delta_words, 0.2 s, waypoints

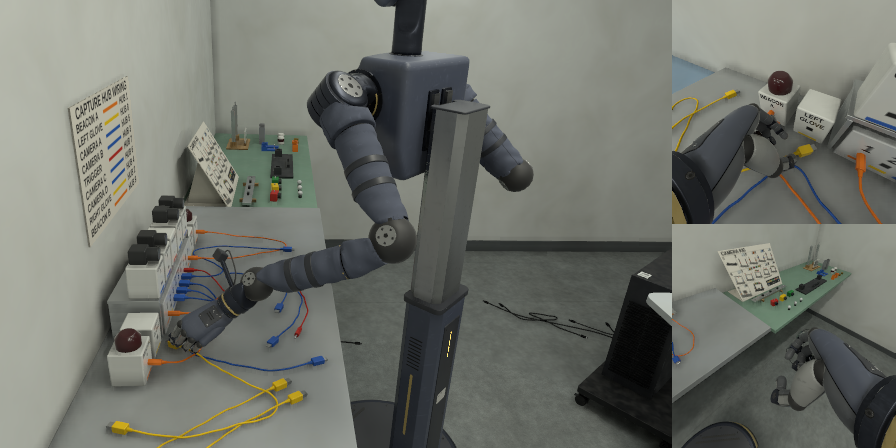R 246 535 1744, -46 85 -25, -48 0 88, 17, tips 17 24 106, 17 69 108, 6 43 74, -10 40 66, -21 39 60. L -308 724 998, -48 79 39, 63 -1 78, 15, tips 15 -25 124, 16 -68 126, 6 -44 74, -10 -41 66, -21 -39 59. Base. Camera 776, 2 40 92, 100 -5 0

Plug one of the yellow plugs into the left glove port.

R right 0 open 1t500500500i499500500m500500499r500500500l500500499 L left 11 down 5 away 9 ccw 1 close 1t500500501i500500500m500500499l499500499
